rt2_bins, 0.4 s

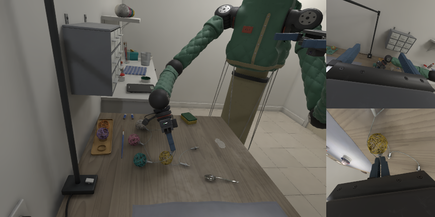R 963 16 86, 15 57 -81, -72 -50 -48, 5. L 803 266 540, 70 -71 -7, -71 -70 5, 110. Camera 1479 322 557, -72 -53 -44, -62 78 10

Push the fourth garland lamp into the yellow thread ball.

0 133 140 121 93 89 158 254 128 128 128 128 128 128 0
